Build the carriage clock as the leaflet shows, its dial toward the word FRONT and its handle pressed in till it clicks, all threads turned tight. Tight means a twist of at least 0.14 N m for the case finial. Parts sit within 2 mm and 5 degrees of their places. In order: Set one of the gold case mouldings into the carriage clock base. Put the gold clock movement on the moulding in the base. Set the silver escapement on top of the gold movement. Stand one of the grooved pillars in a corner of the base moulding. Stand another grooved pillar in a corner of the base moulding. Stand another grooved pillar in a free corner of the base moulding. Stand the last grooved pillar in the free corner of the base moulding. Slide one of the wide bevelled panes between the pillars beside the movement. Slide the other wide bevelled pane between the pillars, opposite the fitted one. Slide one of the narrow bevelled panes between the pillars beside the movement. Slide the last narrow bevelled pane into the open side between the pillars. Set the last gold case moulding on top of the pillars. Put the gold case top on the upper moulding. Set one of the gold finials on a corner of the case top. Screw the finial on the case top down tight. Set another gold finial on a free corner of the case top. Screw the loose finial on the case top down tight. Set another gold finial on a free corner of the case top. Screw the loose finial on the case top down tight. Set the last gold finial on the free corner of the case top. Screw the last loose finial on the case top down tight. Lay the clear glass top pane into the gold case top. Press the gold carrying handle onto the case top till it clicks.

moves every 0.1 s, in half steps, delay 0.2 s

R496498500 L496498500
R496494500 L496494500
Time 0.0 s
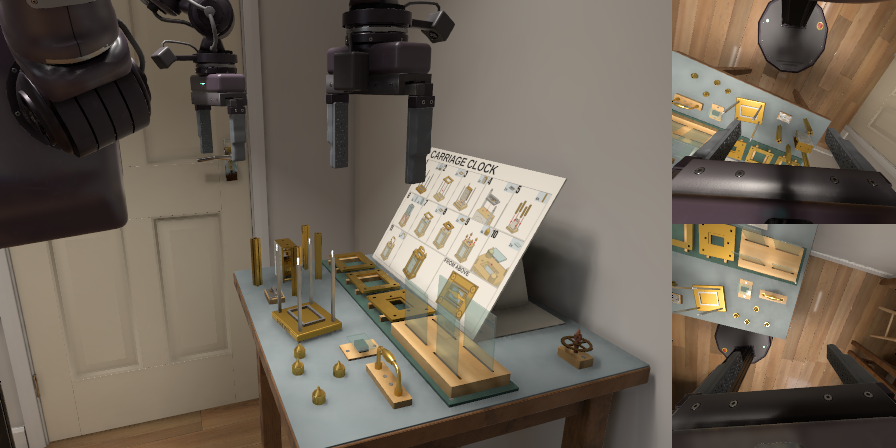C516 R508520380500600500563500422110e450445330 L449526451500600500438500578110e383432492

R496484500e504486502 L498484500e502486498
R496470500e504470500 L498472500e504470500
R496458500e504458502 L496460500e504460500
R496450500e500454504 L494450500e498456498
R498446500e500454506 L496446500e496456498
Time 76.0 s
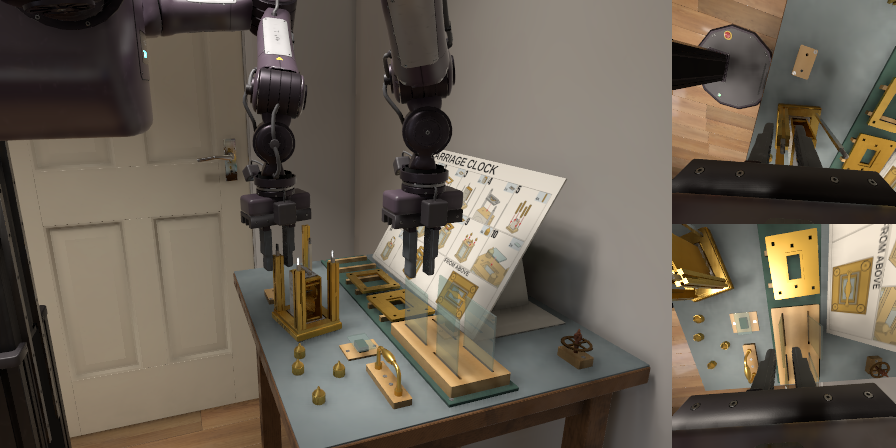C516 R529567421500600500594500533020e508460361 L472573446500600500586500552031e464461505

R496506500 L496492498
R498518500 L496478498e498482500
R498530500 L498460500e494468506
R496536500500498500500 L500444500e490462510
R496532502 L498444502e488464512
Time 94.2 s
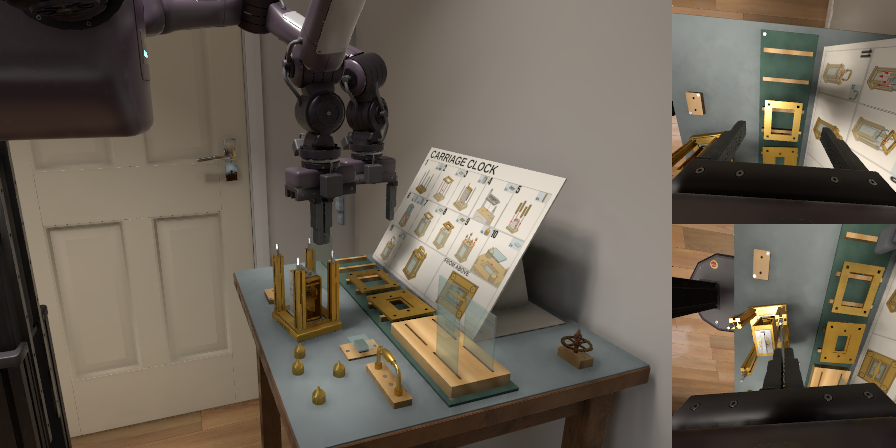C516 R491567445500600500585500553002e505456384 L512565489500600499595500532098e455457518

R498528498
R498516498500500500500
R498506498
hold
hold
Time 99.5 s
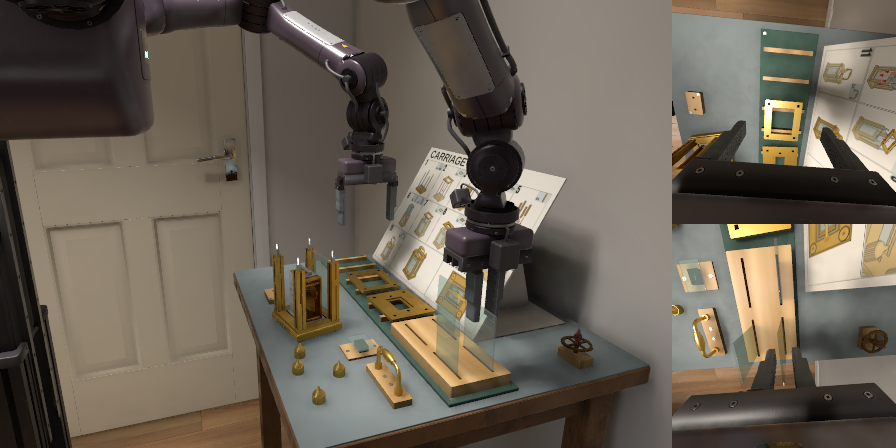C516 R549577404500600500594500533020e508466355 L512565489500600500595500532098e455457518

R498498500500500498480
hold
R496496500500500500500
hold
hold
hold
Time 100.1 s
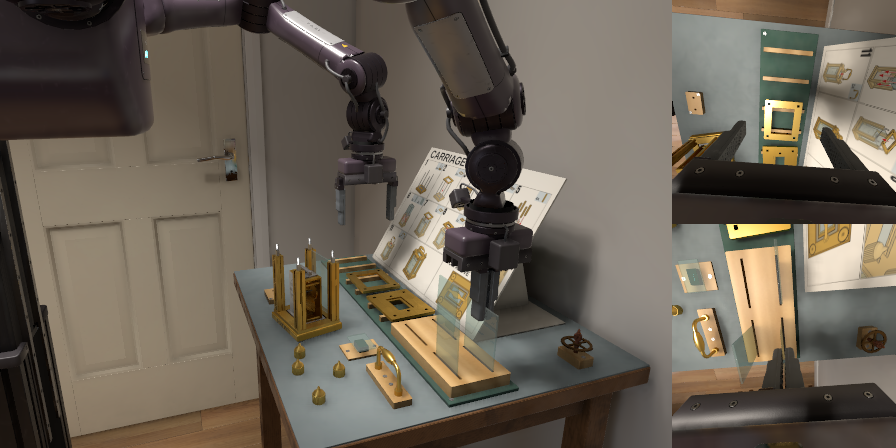C516 R549576404500600500594500533002e508466355 L513565489500600500595500532098e455457518

R498490498
R498476498
R496452500
R490424504500498500500
R478406507500496500500
R456406517500496500500
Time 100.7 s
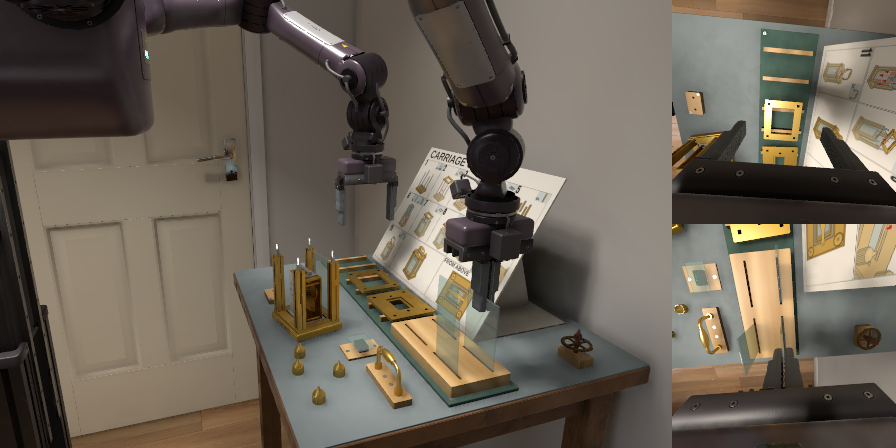C516 R549569404500600500594500533002e507460352 L513565489500600500595500532098e455457518

R437416526500494500500
R425428534498492500500
R417438538498492502500
R411448540500492502500e496474510
R407456542500492502500e496470514
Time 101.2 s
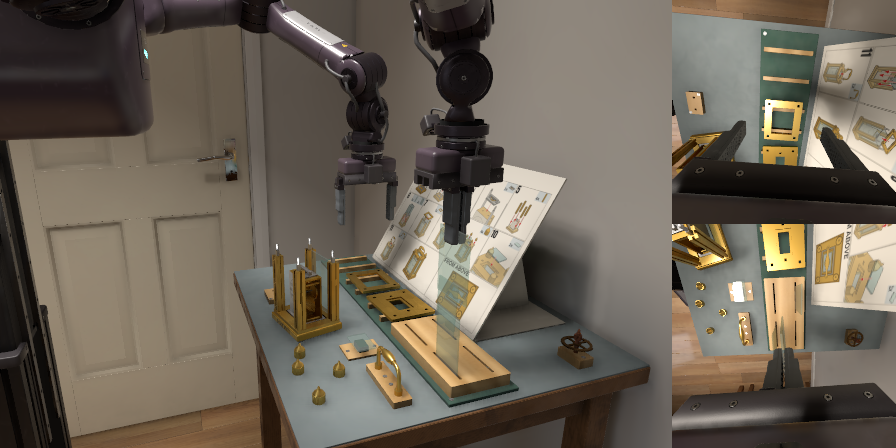C516 R534546411501600500592499539002e505450347 L512565489500600500595500532098e455457518

R405462542500492500500e493460528
R403468542500492500500e495464534
R401472544500492502500e499478538
R401478544500492502500e497474548
R401484544500492502500e493468556
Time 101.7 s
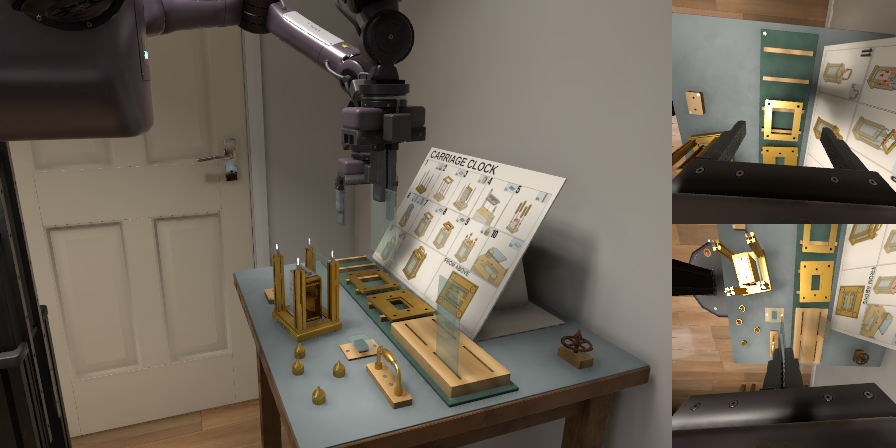C516 R509536422501600500589499546002e503441354 L512565489500600500595500532098e455457518

R403490542500494500500e495480560
R409498540500494500500e499496560
R421510534e501506558
R439522525500496502500
R462534515
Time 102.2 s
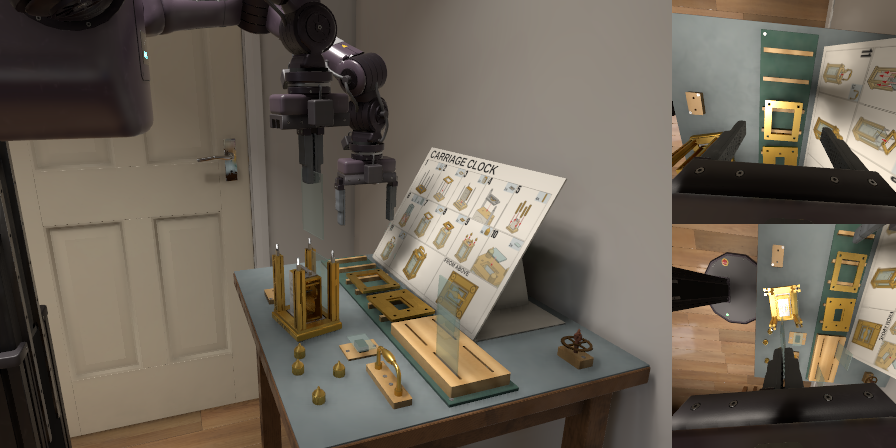C516 R481534435501600500586500551002e502436370 L512565489500600500595500532098e455457518

R484540506
R498536498502500500500
R500526496
R498514498
hold
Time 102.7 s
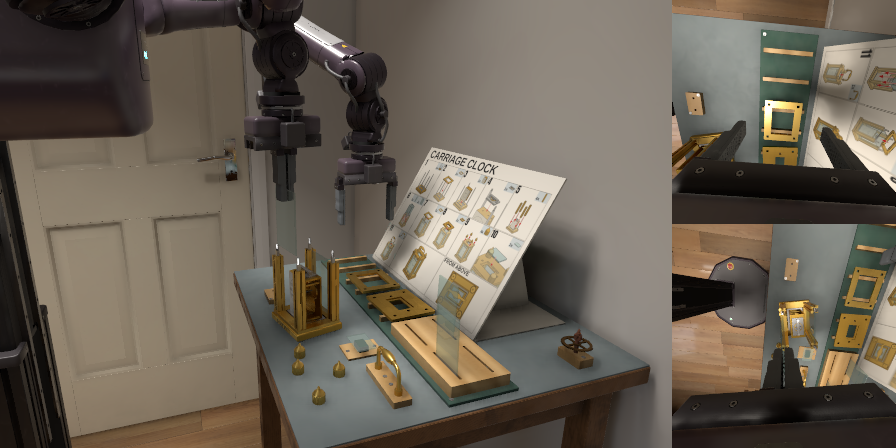C516 R477543437500600500585500552002e503442376 L513565489500600499595500532098e455457518

hold
hold
R498504498
R498508498
R498512498
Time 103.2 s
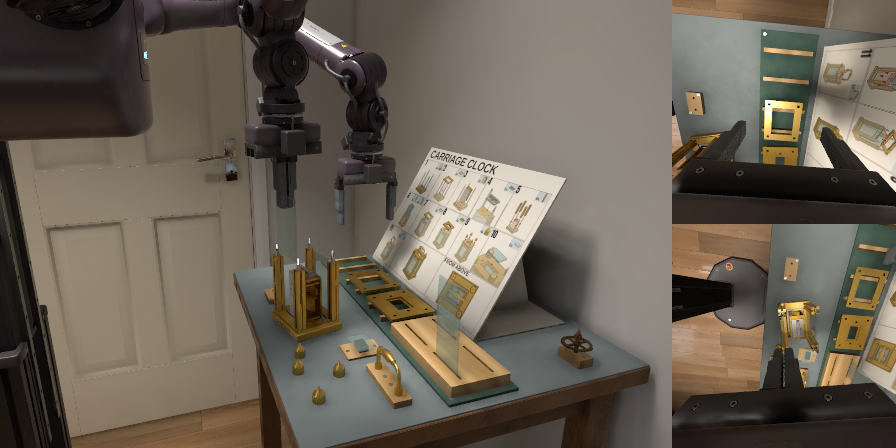C516 R477544437500600500585500552002e503443376 L512565489500600499595500532098e455457518

R498512498
R498510498
R498508498
hold
hold
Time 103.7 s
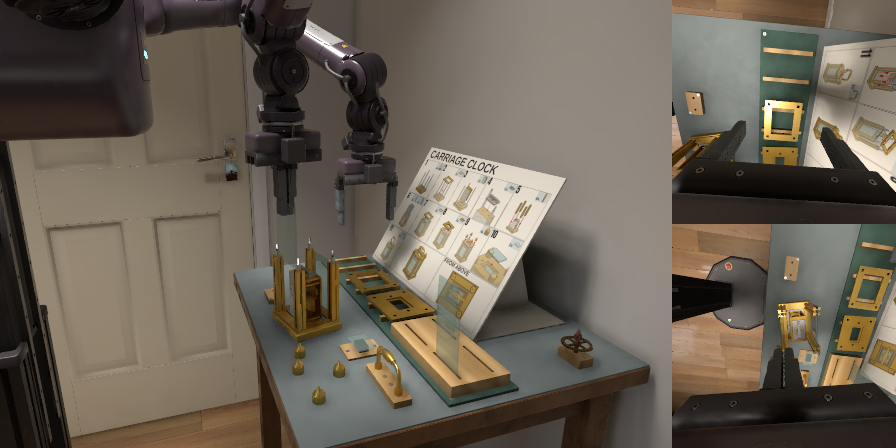C516 R477547437500600500585500552002e504445377 L512565489500600499595500532098e455457518

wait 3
R498498496
hold
hold
R498500498
hold
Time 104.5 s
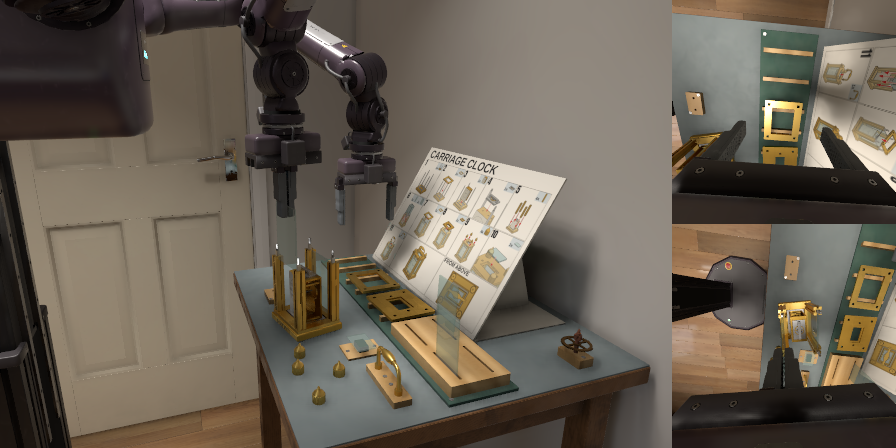C516 R477548437500600500585500552002e504445377 L512565489500600499595500532098e455457518

R498502498
R498510498
R498524498
R498546498e504522514
R498564498
R498570500
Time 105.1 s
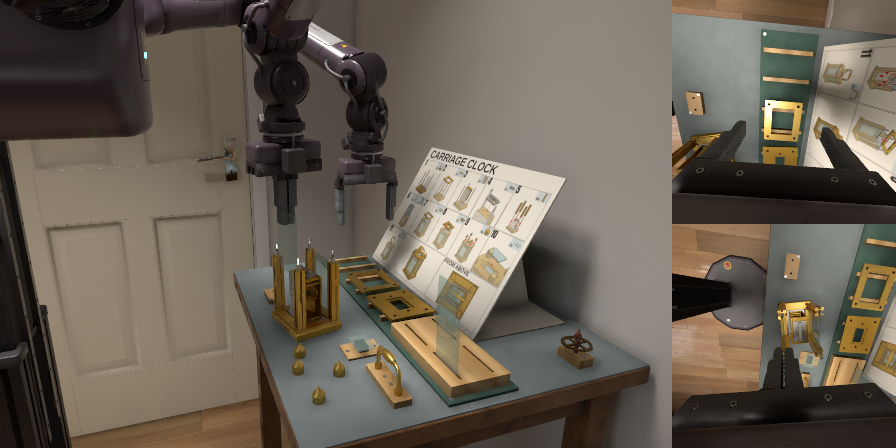C516 R477554437500600500585500552002e504448379 L512565489500600500595500532098e455457518

R498566498
R498554498
R498542498
R496528498
R498516498
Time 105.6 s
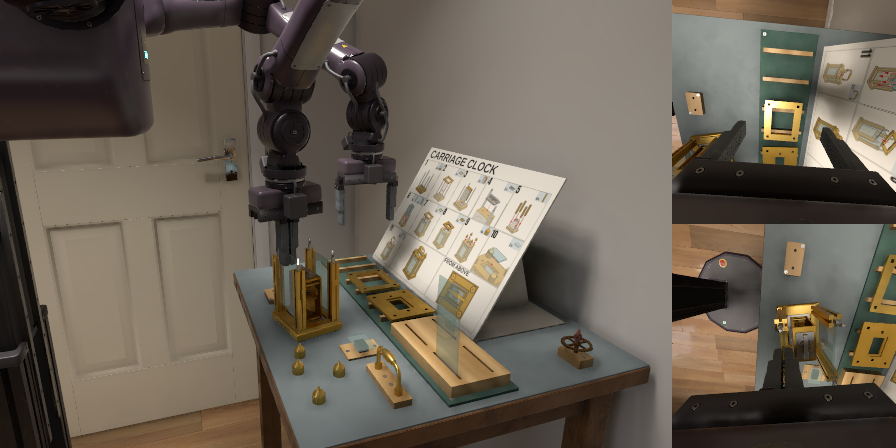C516 R477571437500600500585500552002e505459384 L512565489500600499595500532098e455457518

hold
hold
R498500498500500500518
hold
hold
hold
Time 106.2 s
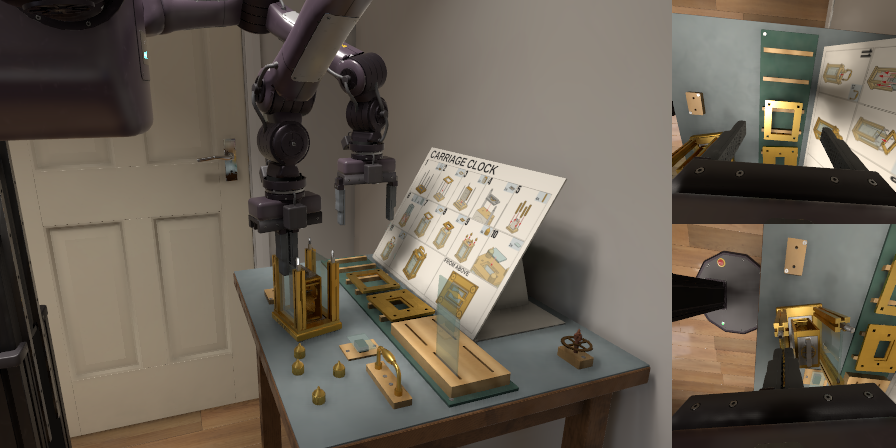C516 R477573437500600500585500552002e505461384 L512565489500600499595500532098e455457518

hold
hold
hold
R500484498
R500468498e498474496
R500450496
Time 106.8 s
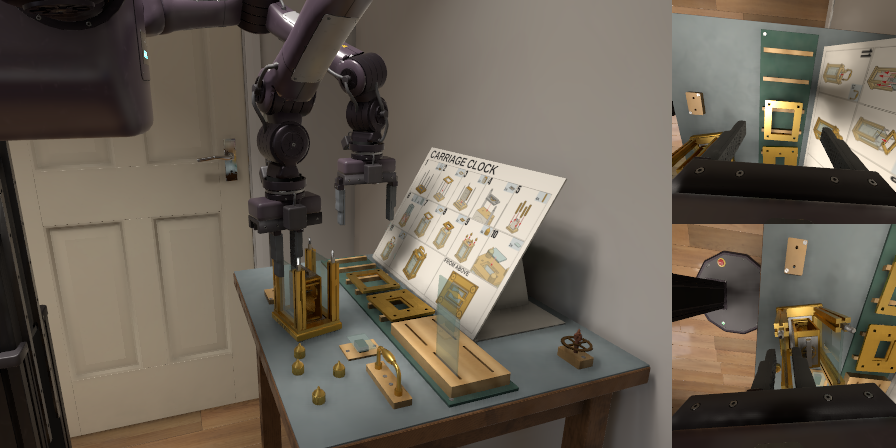C516 R477571437500600500585500552020e505460384 L512565489500600499595500532098e455457518

R506440496
R536442491500504500500
R570452486500506500500
R592466482500508500500
R601478480500510500500e501482458
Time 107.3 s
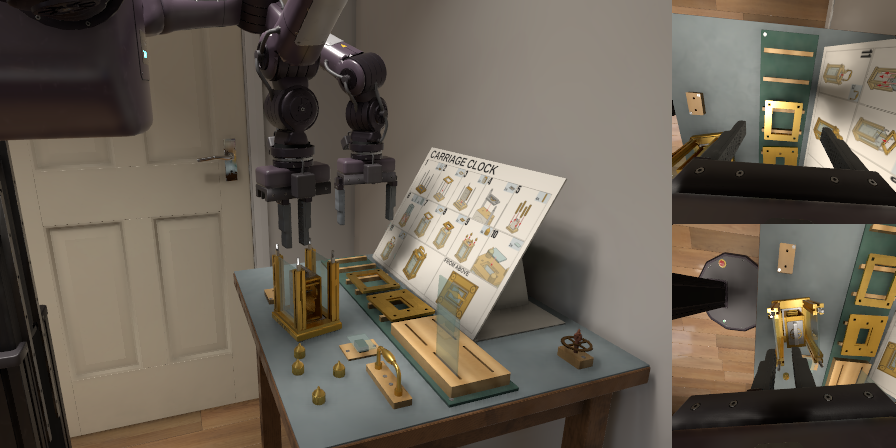C516 R485558435500600500586500550020e506450376 L512565489500600499595500532098e455457518

R605486481500510500500e499486468
R605492481500510500500e501496476
R605498481500512498500e502506484
R603502481500512498500e502508496
R601510480500510500500
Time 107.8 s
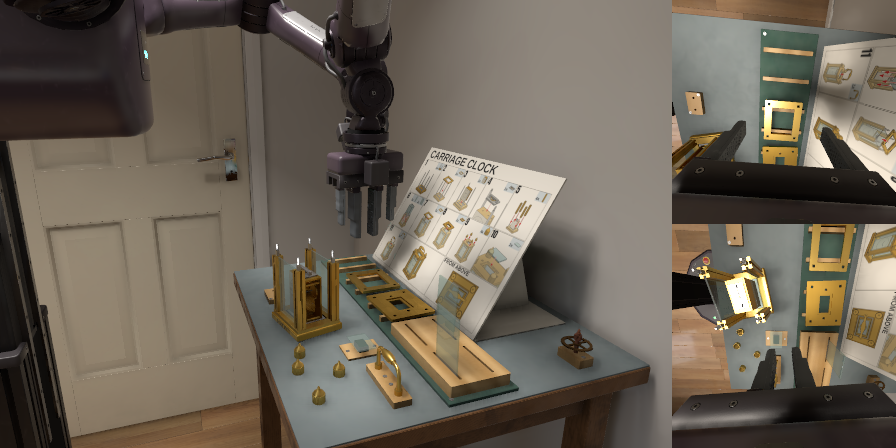C516 R514554431500600500591500541020e506447366 L513565489500600500595500532098e455457518

R596514482500510498500
R582524484500508498500
R566530488e508542518
R540536493500504498500e508548514
R516538496e504534520
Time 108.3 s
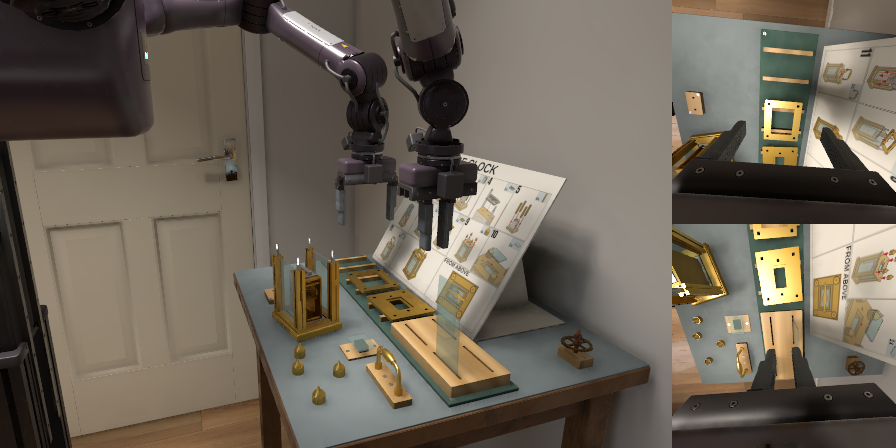C516 R539560426500600500594500534020e507454368 L513565489500600500595500532098e455457518

R502530498e502522514
R498516500
R496508498500500500500
hold
hold
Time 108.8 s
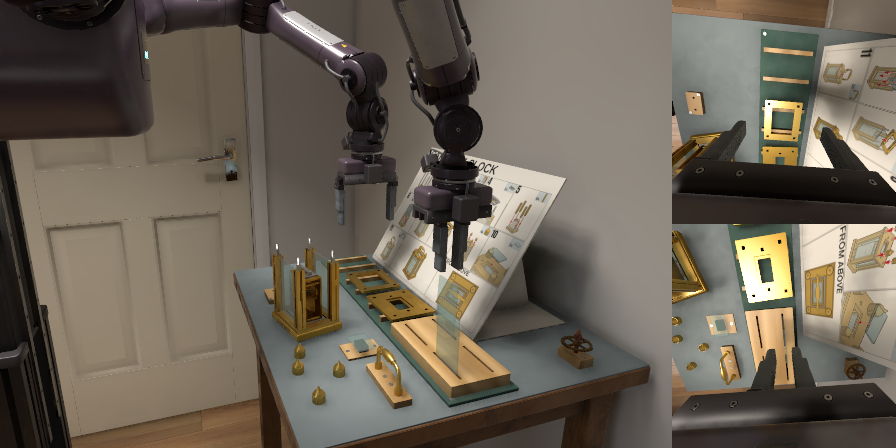C516 R541567426500600500594500533020e508459370 L512565489500600500595500532098e454457519

hold
R498510498
R498524500
R496534500
R496536500e504542508
R498528498
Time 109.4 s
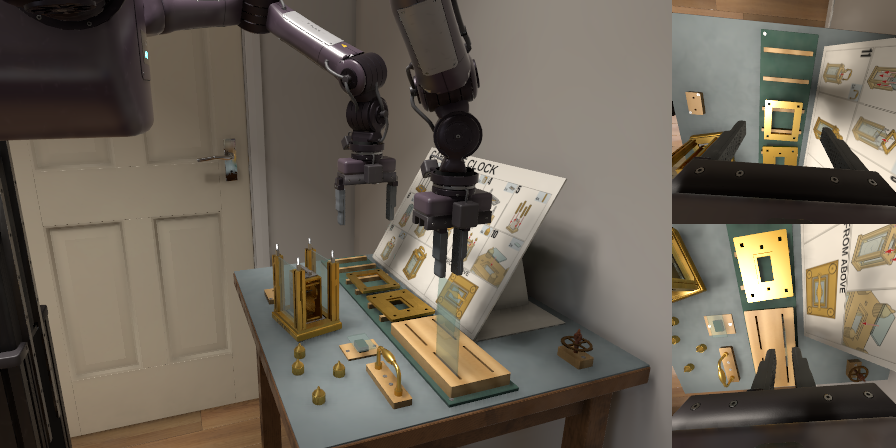C516 R541571426500600500594500533020e508462371 L512565489500600500595500532098e454457518

R498518496
R498506498
hold
hold
hold
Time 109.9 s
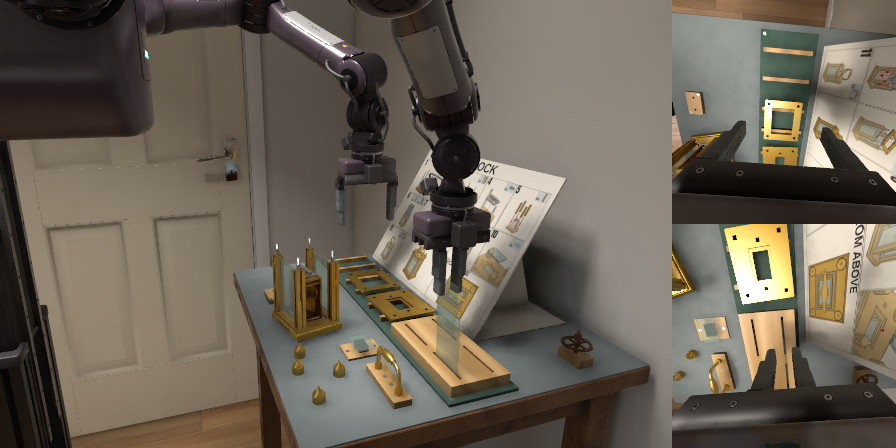C516 R541577426500600500594500533020e508467371 L512565489500600500595500532098e454457518

hold
R498498500500500500480
hold
hold
hold
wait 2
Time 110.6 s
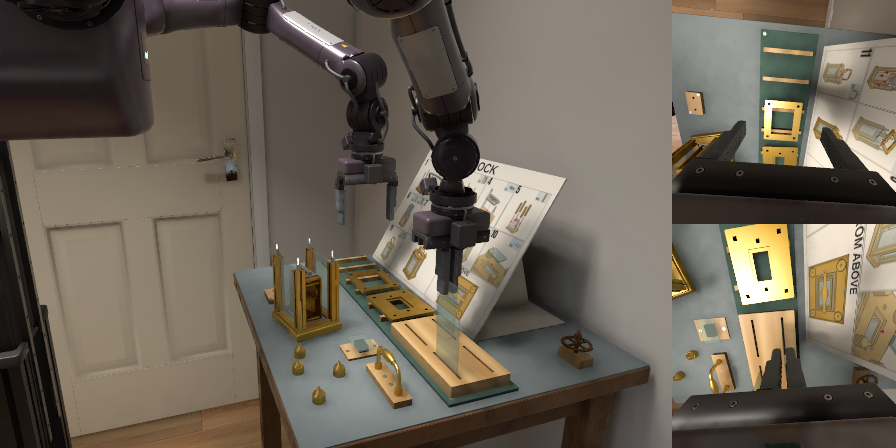C516 R541577426500600500594500533002e508467371 L512565489500600500595500532098e454457518

R498490498
R498476498
R494456498
R490438500
R474428507
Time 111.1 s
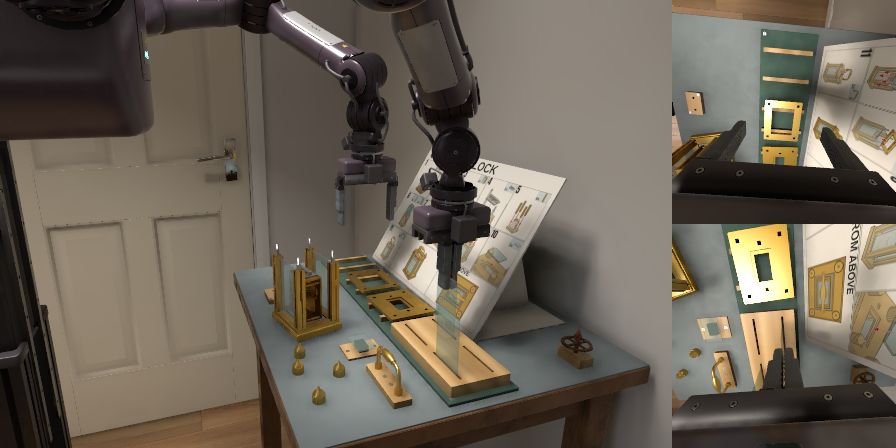C516 R541572426500600500594500533002e508464370 L513565489500600499595500532098e454457518

R448426519
R427430526500486500500
R417436530500458500500e492454508
R417444530500438500500e490452516
R419452528500430502500e489458522
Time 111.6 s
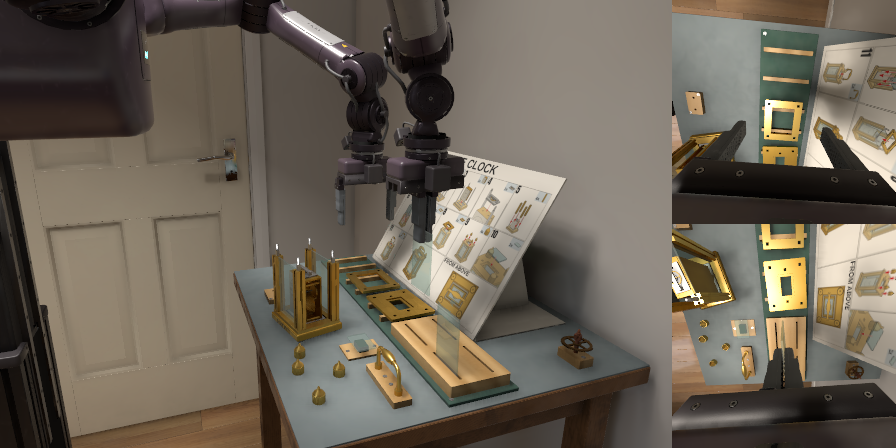C516 R527553431501600500588499547002e507452366 L512565489500600500595500532098e454457518

R425460526498426502500
R429464524500424500500
R429466524500424500500
R429468524500424500500
R429470526500426500500
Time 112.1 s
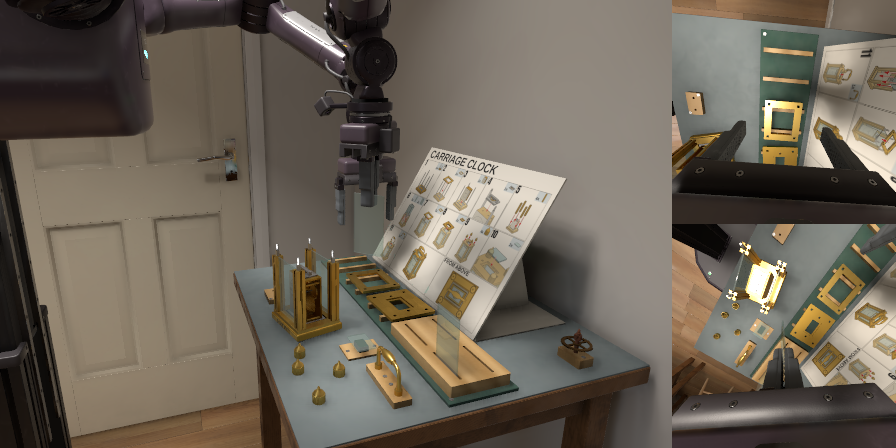C516 R507542439501600500537500593002e504441371 L512565489500600499595500532098e455457518

R427472526500426500500e481468534
R423476526500428500500e479468537
R421480526500432502500e479476539
R429492524500442502500e483488540
R444510519500456500500e489500538
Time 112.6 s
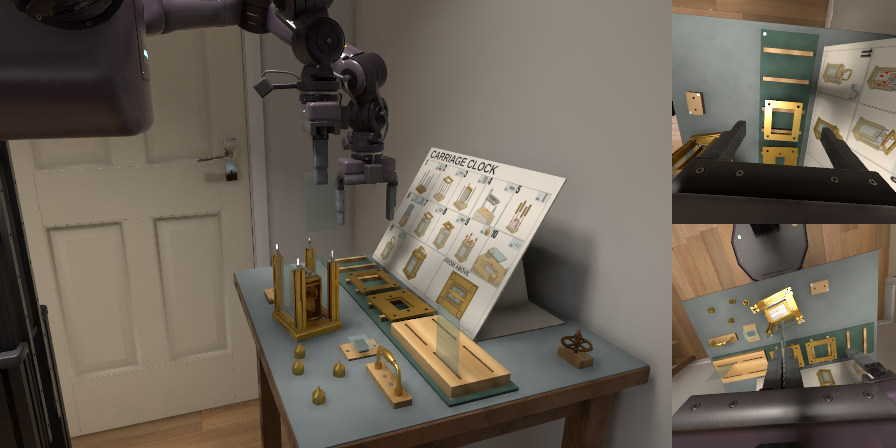C516 R486535447501600500469500595002e498433380 L512565489500600499595500532098e455457518

R466526511502474500500e497510528
R486538504502488500500
R496536498
R498524496
R498512496
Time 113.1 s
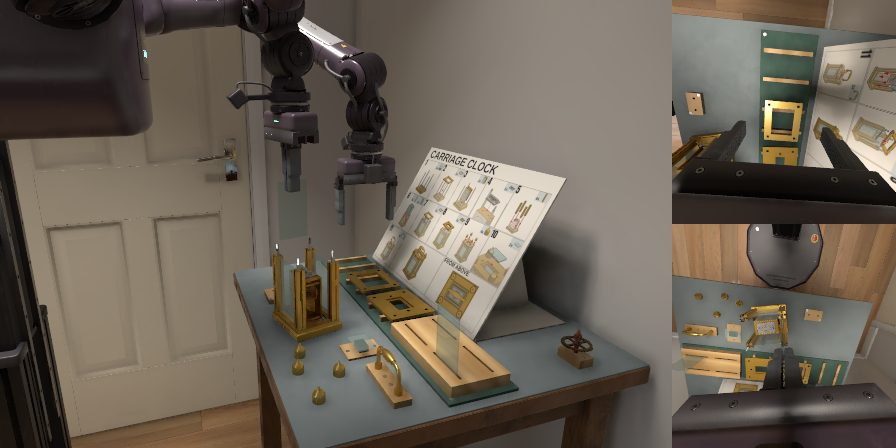C516 R478542450500600500447500585002e497436388 L512565489500600499595500532098e455457518

R498504498
hold
hold
hold
R498504496
R498510496
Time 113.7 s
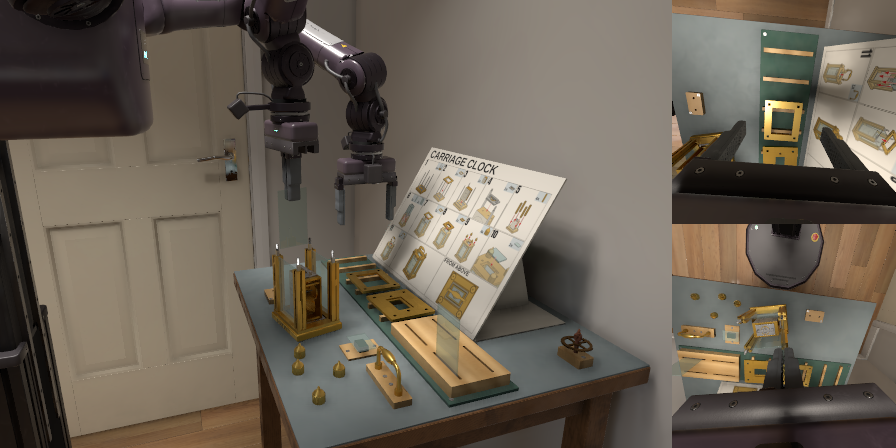C516 R478544450501600501448500585002e498437388 L512565489500600499595500532098e455457518

R498512496
R500512496
R498510496
R498508498
hold
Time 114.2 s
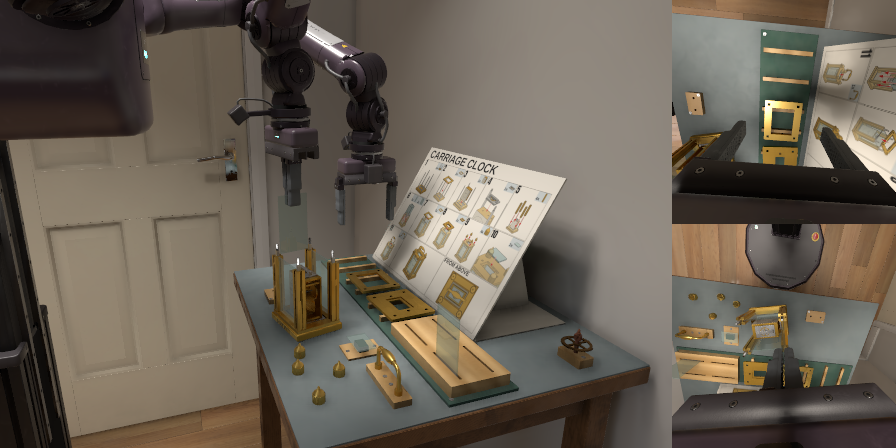C516 R478547450500600500448500585002e498439389 L512565489500600499595500532098e455457518

hold
hold
R498510496
R498526496
R498546498
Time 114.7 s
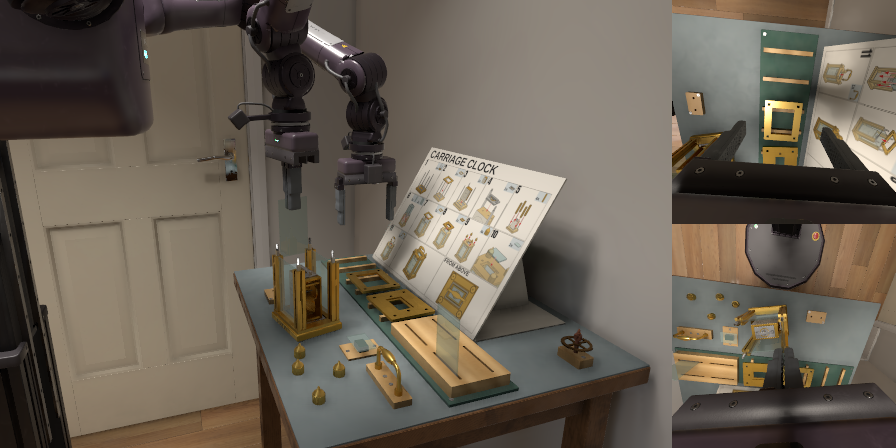C516 R478548450501600501448500585002e499440390 L512565489500600499595500532098e455457518

R498564500
R498570498
R498568498
R498556498e497534522
R498542498
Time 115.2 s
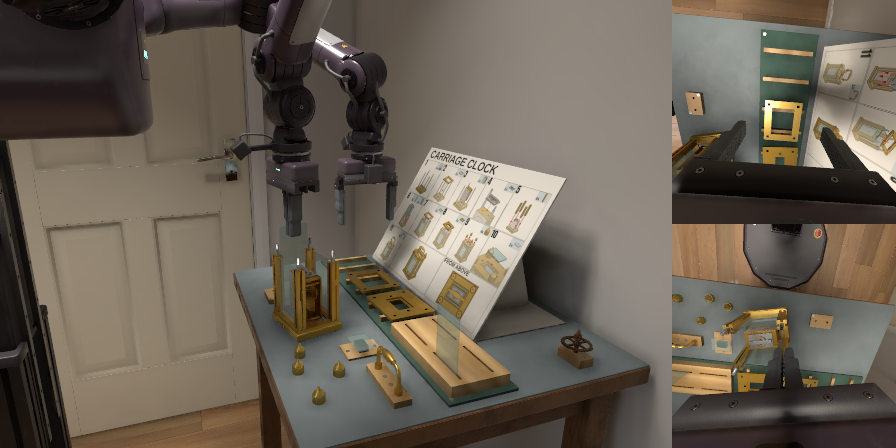C516 R478564450500600500448500585002e500451395 L512565489500600499595500532098e455457518

R498526496
R498516496
hold
hold
R500500498500500500510
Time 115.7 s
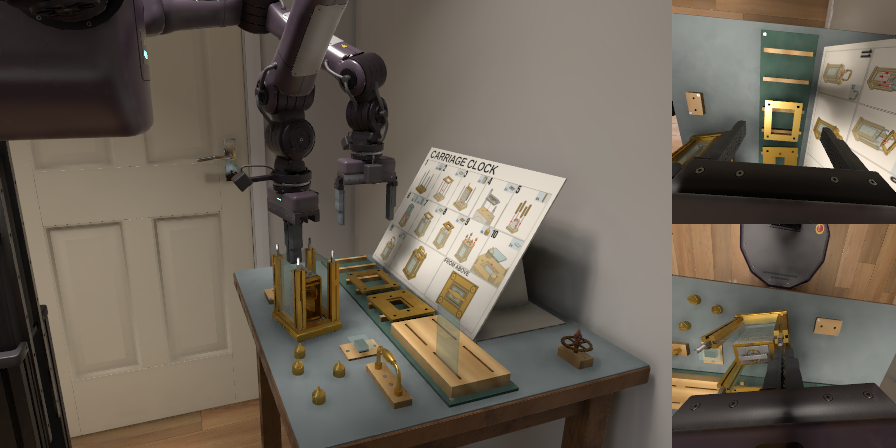C516 R478573450500600501448500585002e500455397 L512565489500600499595500532098e455457518

hold
hold
hold
hold
hold
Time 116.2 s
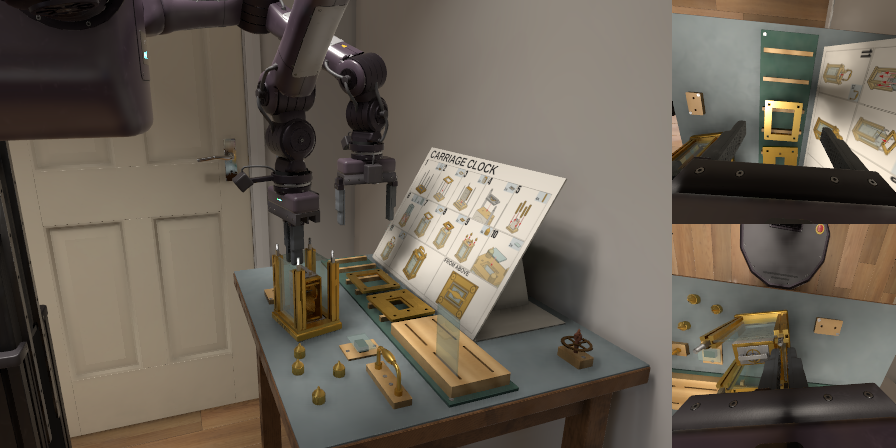C516 R478573450500600500448500585012e500455397 L512565489500600499595500532098e455457518

R498496496 L498496498
R498484496 L498488498
R498468498 L498478496
R500452496500502500500 L500478492
R506442490500508500500 L502488486
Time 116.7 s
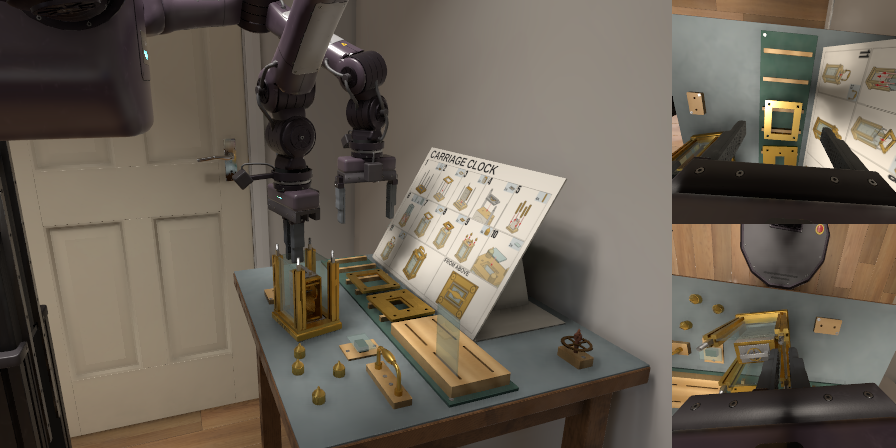C516 R478570450500600500448500585012e500453396 L513563489500600499595500532098e454456519

R529444471500524500500 L505514474
R553454451500542500500 L509542466
R570466436500556502500 L511564464
R578478430500566502500e516490414 L511572468
R580486428500572500500 L505570478
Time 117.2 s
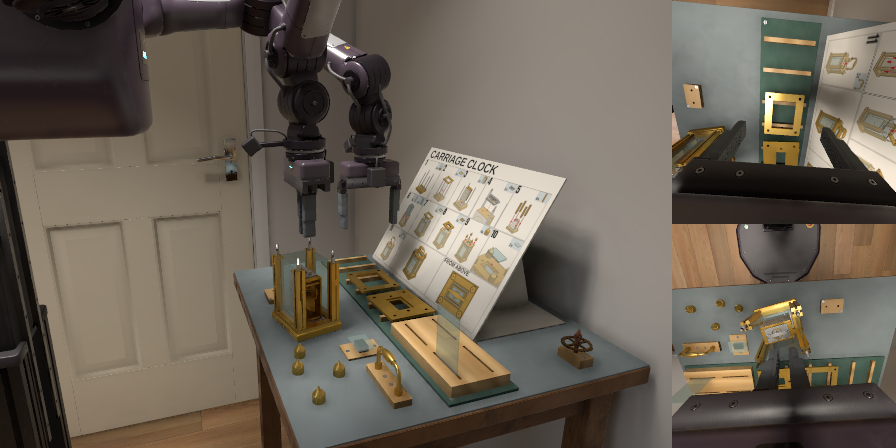C516 R489557441500600501475500597012e503445380 L515570483500600499595500532098e459461514

R576488432500574500500 L500560486e519536470
R574494432498574500500 L498546494e515530476
R574498432498576500500 L496536498
R576502432498576500500 L496526500
R580506432500574500500 L498514500
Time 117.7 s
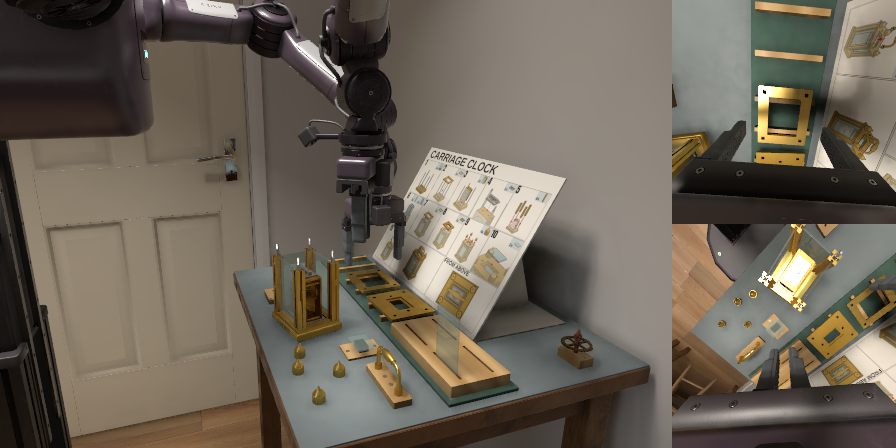C516 R513554420500600500551500586012e505446358 L516586480500600499595500532098e462471508

R578512432500570498500 L498506500
R574516432498564498500e497518466
R563522442500554500500e499518478
R551526455500542500500
R531534473500526500500
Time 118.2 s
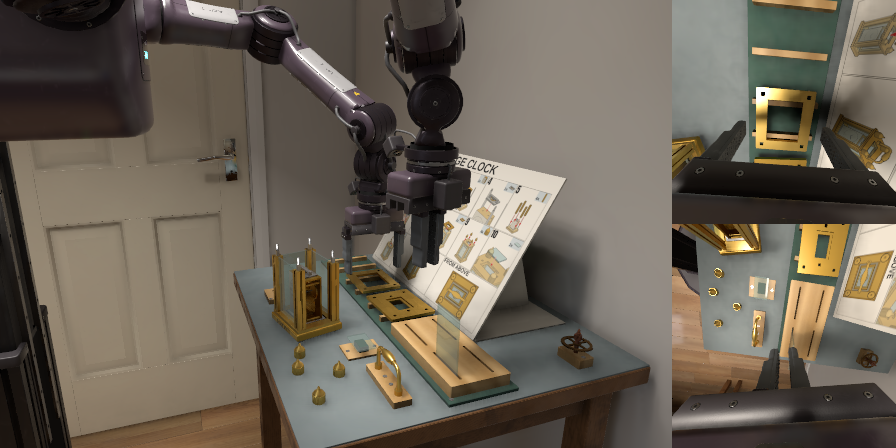C516 R533559402500600500591500542012e504452345 L516588479500600500595500532098e463472508

R514536488500514498500
R504528496498506498500
R498518500
R496508502
hold
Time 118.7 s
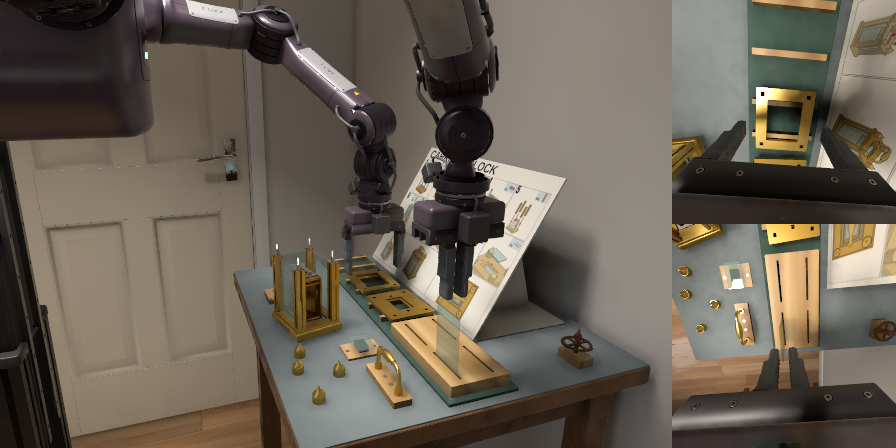C516 R537567399500600500594500533012e505457345 L516588480500600500595500532098e463472508

hold
hold
hold
L496498502
R496498502 L496498504
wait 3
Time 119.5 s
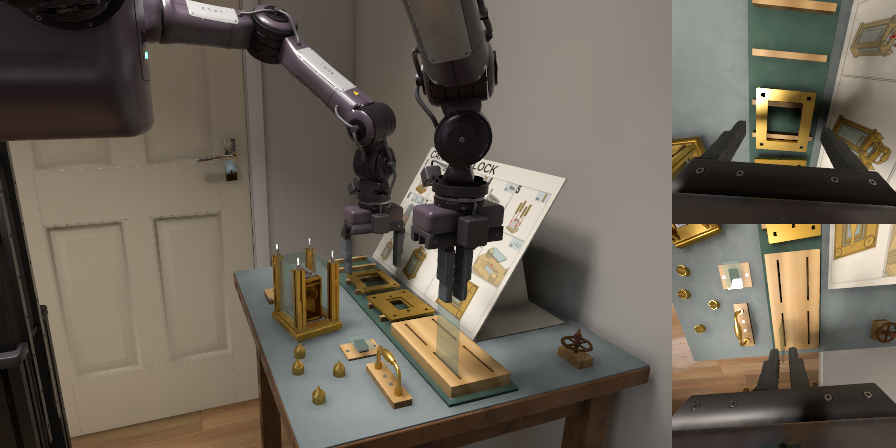C516 R537567400500600500594500533012e505457345 L516588480500600500595500532098e462472508

R498508500500500500508
R498520502
R498534500e506536508 L498500500
R498538500
R496530500
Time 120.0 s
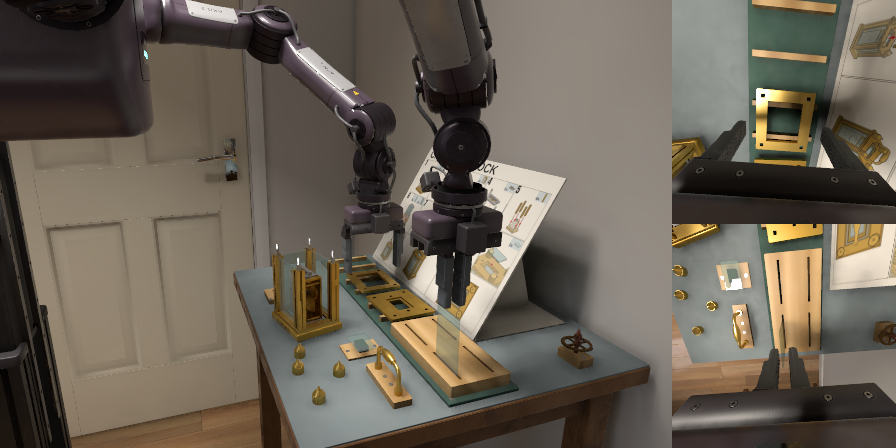C516 R536573400500600499594500533018e506461346 L516588480500600500595500532098e462472508

R498518502
R496508500
hold
hold
hold
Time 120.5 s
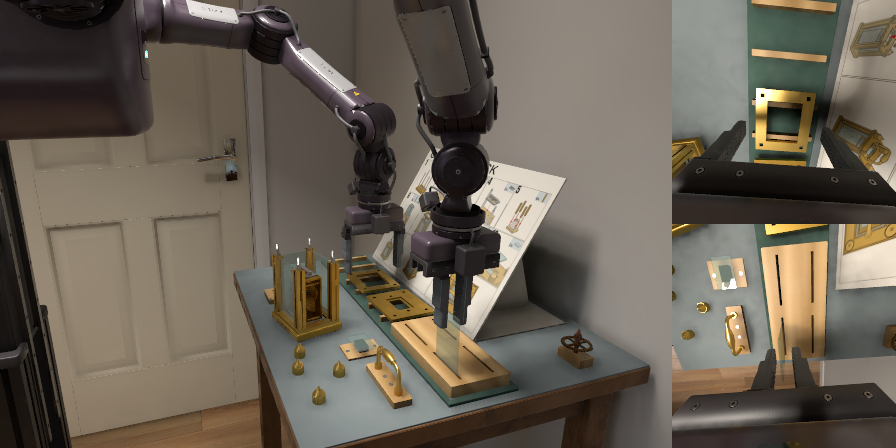C516 R536577400500600500594500533020e506464346 L516588480500600500595500532098e462472508

R498498500502500500480
hold
hold
hold
hold
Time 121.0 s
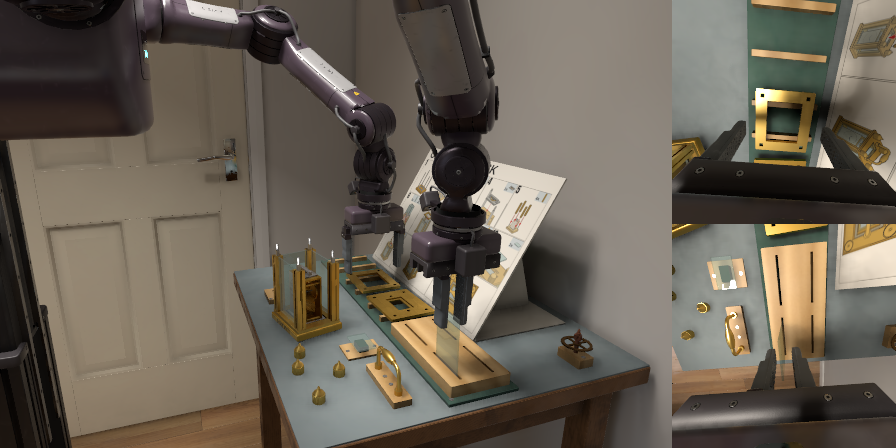C516 R537577400500600501594500533016e506464346 L516588480500600500595500532098e462472508

hold
R498490500 L496504500
R498476500 L496512500
R496456504500496500500 L496520500
R490436506500490500500 L496526500e502532490
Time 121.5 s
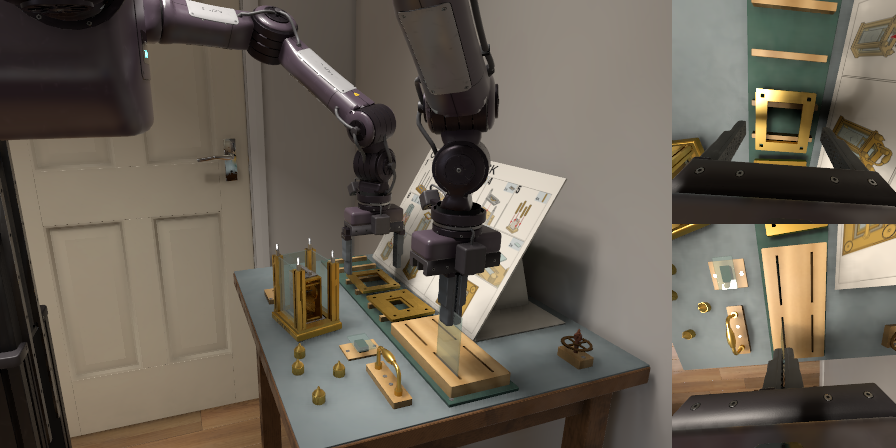C516 R537573400500600500594500534002e506463345 L516590480500600500595500532098e463473507

R476424513498474500500 L496524500e500534492
R455422529498452500500 L496516500e500524492
R439426541500436500500
R435436544500428500500 L496502502
R435446544500426500500e497458528
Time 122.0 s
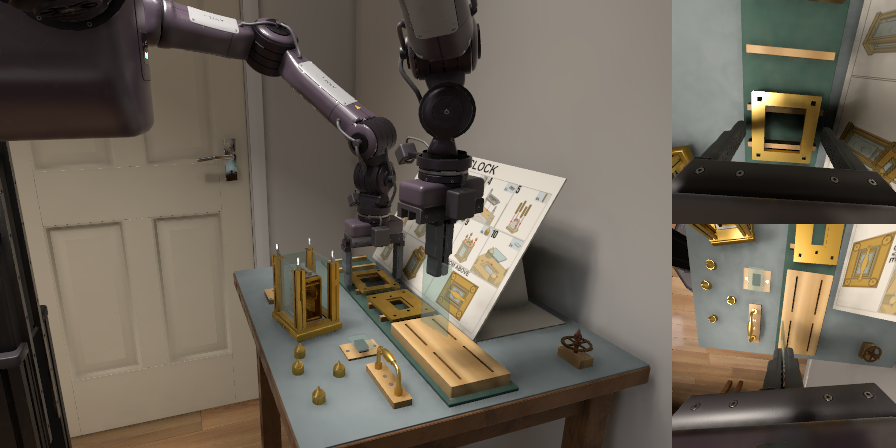C516 R528555406500600500578500563002e504452343 L516595480500600500595500532098e462478507

R435452542500426500500
R435454542500426500500
R433456544500424500500
R431460546500424500500
R429462548500426500500e493466548
